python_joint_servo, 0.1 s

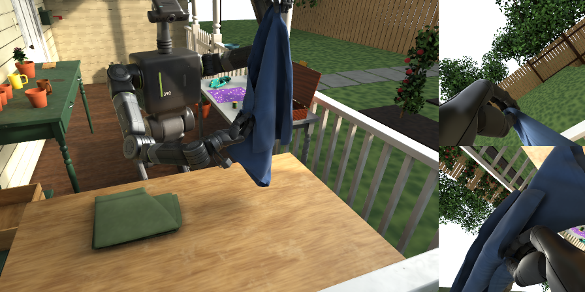R joints 52 8 -26 64 125 -74 109, 551 38 379, -5 64 77, -14 76 -64, 0, tips 16 47 119, 23 60 125, 4 59 124, -12 58 122, -28 59 109. L joints 108 25 -38 86 50 -88 29, 542 134 688, 62 -17 -77, -74 20 -64, 0, tips 15 -48 121, 23 -58 127, 5 -58 125, -13 -50 122, -28 -52 109. Torso joints 330. Base. Camera 1219 -529 756, -72 49 -50, 56 83 0
right.servo_j([0.907, 0.140, -0.448, 1.114, 2.178, -1.290, 1.899])
right.gripper.move(0.000)
right.move_thumb(0.016, 0.047, 0.119)
right.move_index(0.023, 0.060, 0.125)
right.move_middle(0.004, 0.059, 0.124)
right.move_ring(-0.012, 0.058, 0.122)
right.move_little(-0.028, 0.059, 0.109)
left.servo_j([1.879, 0.439, -0.666, 1.493, 0.867, -1.540, 0.502])
left.gripper.move(0.000)
left.move_thumb(0.015, -0.048, 0.121)
left.move_index(0.023, -0.058, 0.127)
left.move_middle(0.005, -0.058, 0.125)
left.move_ring(-0.013, -0.050, 0.122)
left.move_little(-0.028, -0.052, 0.109)
torso.move(0.330)
base.move(0.000, 0.000, 0.000)

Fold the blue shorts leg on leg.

right.servo_j([0.907, 0.140, -0.448, 1.115, 2.177, -1.290, 1.900])
right.move_thumb(0.020, 0.070, 0.106)
right.move_index(0.020, 0.040, 0.117)
right.move_middle(0.005, 0.051, 0.120)
right.move_ring(-0.012, 0.056, 0.122)
right.move_little(-0.027, 0.057, 0.109)
left.servo_j([1.880, 0.439, -0.666, 1.492, 0.868, -1.540, 0.502])
left.move_thumb(0.020, -0.076, 0.104)
left.move_index(0.019, -0.033, 0.115)
left.move_middle(0.005, -0.047, 0.120)
left.move_little(-0.027, -0.052, 0.109)
